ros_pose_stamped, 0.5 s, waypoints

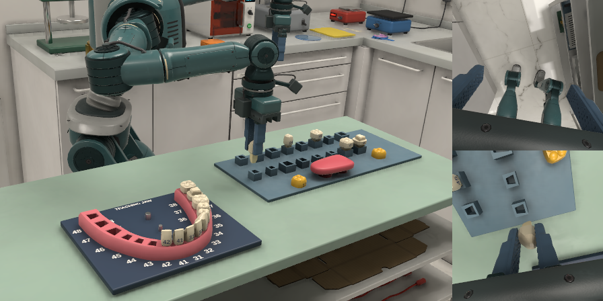R 316 -495 92, 0 0 -100, 46 -89 1, 20. L 454 112 159, 0 0 -100, 0 -100 0, 110. Base. Camera 156 -1612 560, 8 92 -39, 100 -7 5
right_pose: {position: {x: 0.3156, y: -0.4950, z: 0.0919}, orientation: {x: 0.971, y: 0.238, z: 0.001, w: 0.002}}
right_gripper: {position: 0.0202}
left_pose: {position: {x: 0.4541, y: 0.1124, z: 0.1591}, orientation: {x: 1.000, y: 0.000, z: 0.000, w: 0.000}}
left_gripper: {position: 0.1100}
base: {forward: 0.0000, left: 0.0000, turn_left: 0.000}

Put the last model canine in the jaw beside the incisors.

right_pose: {position: {x: 0.2573, y: -0.5809, z: 0.1223}, orientation: {x: 0.990, y: 0.138, z: -0.003, w: 0.000}}
right_gripper: {position: 0.0002}
left_pose: {position: {x: 0.4536, y: 0.1121, z: 0.1594}, orientation: {x: 1.000, y: 0.000, z: 0.000, w: 0.000}}
base: {forward: 0.0000, left: -0.0001, turn_left: 0.000}
